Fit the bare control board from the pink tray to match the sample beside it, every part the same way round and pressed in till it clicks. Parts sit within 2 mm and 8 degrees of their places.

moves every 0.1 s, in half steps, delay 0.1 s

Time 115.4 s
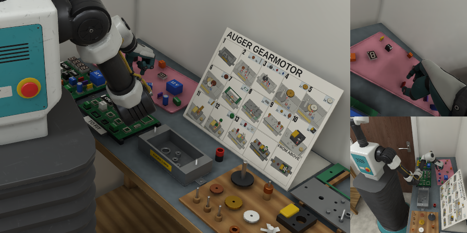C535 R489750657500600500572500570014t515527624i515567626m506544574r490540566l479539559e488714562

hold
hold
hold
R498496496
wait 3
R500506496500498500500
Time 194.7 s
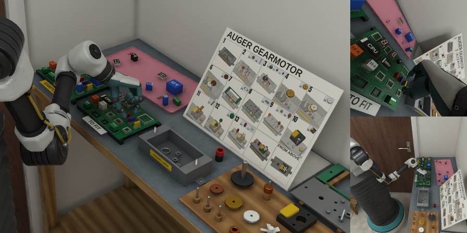C535 R485745596518596478576500565014t515527625i515568626m507543574r490540566l479539559e444719513

R493500486535500528500
R494504492522500518500
R495506498511500508500
hold
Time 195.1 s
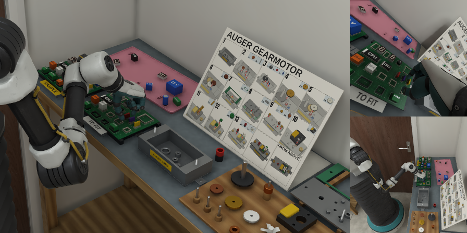C535 R484746594501600499576500564014t515527625i515568626m507543574r490540566l479539559e453718501

R498498501500500500500
hold
R499498498
hold
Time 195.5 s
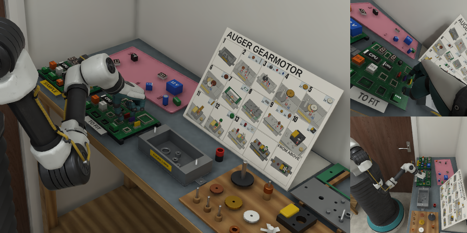C535 R484747594500600500576500565014t515527625i515568626m507543574r490540566l479539559e453718501

hold
hold
R496500502
R496502502
R496504502
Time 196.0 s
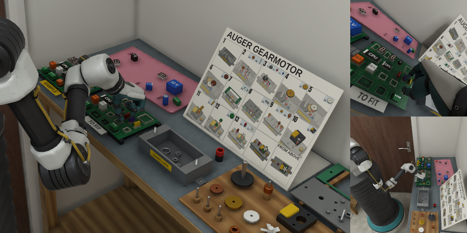C535 R484747594500600500576500564014t515527625i515568626m507543574r490540566l479539559e453718501

R498504501
hold
hold
R497498499
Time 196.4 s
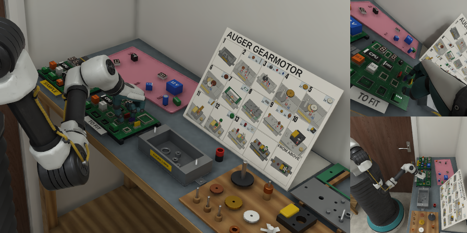C535 R484748595500600500576500564014t515527625i515568626m507543574r490540566l479539559e452718501

hold
hold
R497496499i500499499
R497494499
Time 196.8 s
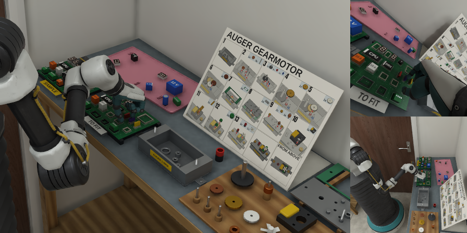C535 R484748595500600500576500564014t515527625i515568626m507543574r490540566l479539559e452718501

hold
R499496498
hold
R497500499
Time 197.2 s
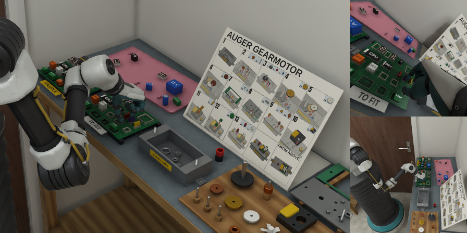C535 R484748594500600500576500564013t515527625i515567625m507543574r490540566l479539559e453718501

R497504499
R497508499498500501500
R496510497i500501501
R496516497
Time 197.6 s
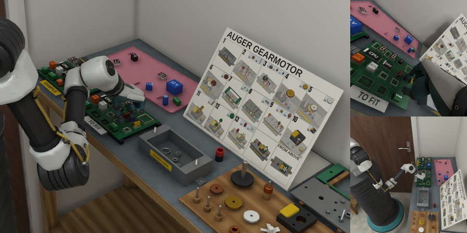C535 R484748594500600500576500565013t515527625i515566625m507543574r490540566l479539559e452718501

R497522495496500502500
R497530493
R496536491494502505500i499503501
R496540491492502506500i499504501
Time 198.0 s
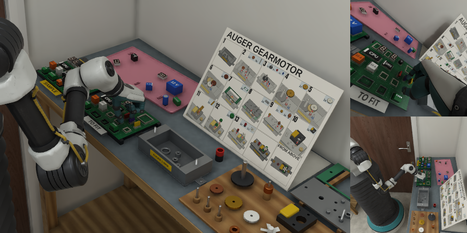C535 R484748594501600501576498565013t515527625i516565625m507543574r490540566l479539559e452718500

R496542491
Ri499504502
hold
hold
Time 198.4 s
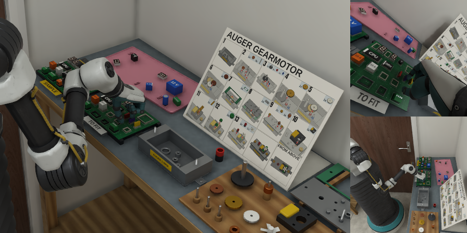C535 R484749594501600502576498564013t515527625i515565624m507543574r490540566l479539559e452718500

Ri499506502
R494526492
R496504495494500505500i499507502
R499488507496500502500
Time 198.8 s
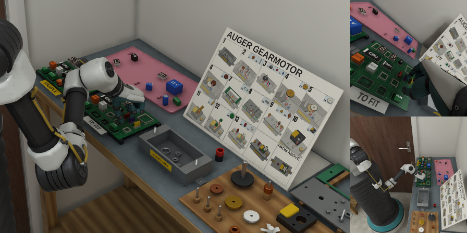C535 R483748594501600501577499564013t515527625i515567625m507543574r490540566l479539559e452718500

R503480521498500501500
R507468548t500492500i500509500
R512458576500498500500i501505499
R516458599500498500500i501503499
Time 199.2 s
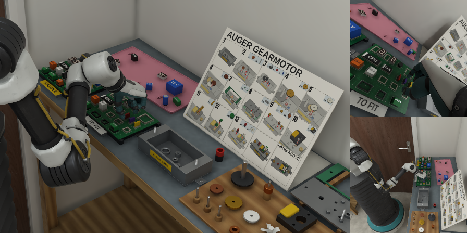C535 R485745600500600500576500565021t515523625i514575626m507543574r490540566l479539559e452717511

R519470606500498500500i500499499
R517486592
R512500563
R505504533
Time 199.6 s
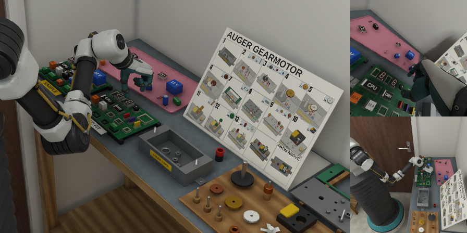C535 R489740620500600500576501566025t515519625i515575625m507543574r490540566l479539559e449711530

R501502511
hold
hold
hold
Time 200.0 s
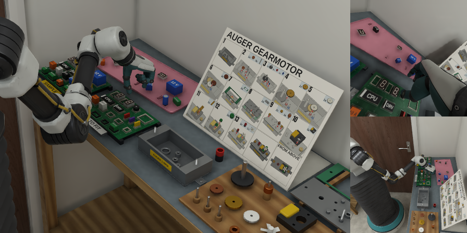C535 R489741623500600500576500565025t515519625i515575625m507543574r490540566l479539559e449711531

R497496499500498500500 B501499500
B506494500
B515483500
B525471500
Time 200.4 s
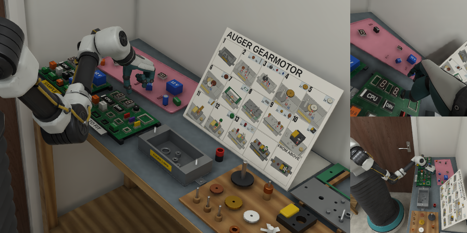C535 R490740624500600500575500566025t515519625i515575625m507543574r490540566l479539559e452711533

B533462500
B538458500
B538457500
B535461500
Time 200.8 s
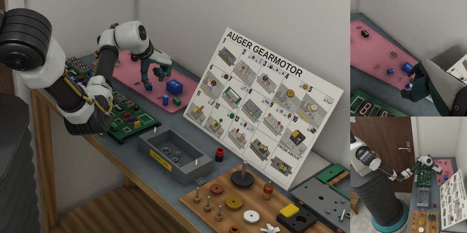C535 R508741638500600500575500566025t515519625i515575625m507543574r490540566l479539559e469711547

B528468500
B518479500
hold
hold
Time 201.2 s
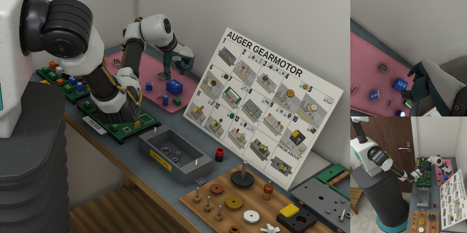C535 R520742648500600500575501566025t515519625i515575625m507543574r490540566l479539559e479711555

hold
hold
hold
hold
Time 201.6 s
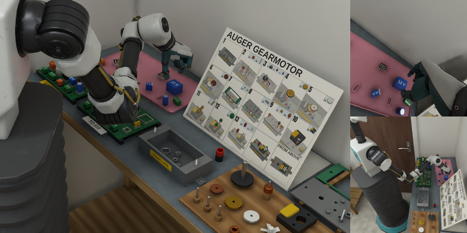C535 R518740646500600500575500566025t515519625i515575625m507543574r490540566l479539559e478711555

hold
hold
hold
hold
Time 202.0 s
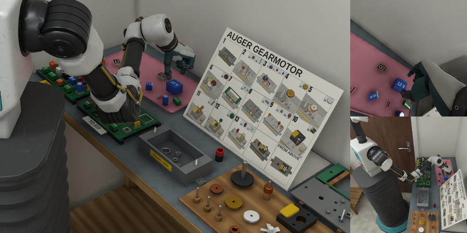C535 R519741647500600500575500566025t515519625i515575625m507543574r490540566l479539559e479711555

hold
R500506500
R500514500
R497520499
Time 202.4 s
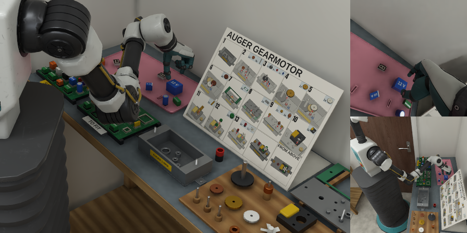C535 R519742647500600500575500566025t515519625i515575625m507543574r490540566l479539559e479711555

R497518499
R497510499
hold
hold
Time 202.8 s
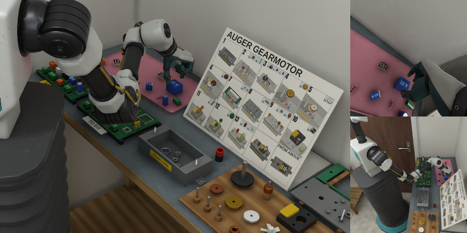C535 R519746647500600500575500566025t515519625i515575625m507543574r490540566l479539559e478711554

R498502496
R496508495500498500500
R496518495
R496524497
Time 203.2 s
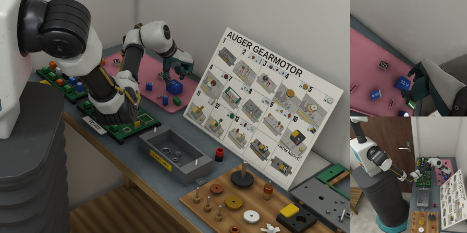C535 R519748647500600500574500567025t515519625i515575625m507543574r490540566l479539559e478712554

R499522498
R499514498t500506500i500495500
R499506498
R497502499t500506500i500495500
